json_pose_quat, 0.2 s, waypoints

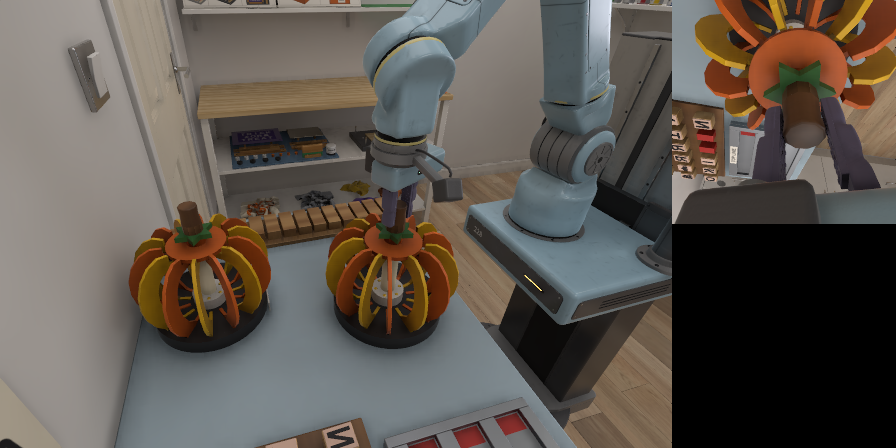R 509 136 1038, 0 0 -100, -91 -42 0, 26. Camera 705 519 1311, -24 -79 -56, -96 28 1
{"arm": {"position": [0.509, 0.136, 1.038], "rotation": [0.000, -0.842, 0.540, -0.001], "gripper": 0.026}}

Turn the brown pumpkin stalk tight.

{"arm": {"position": [0.512, 0.127, 1.036], "rotation": [0.001, -0.621, 0.784, -0.002], "gripper": 0.016}}
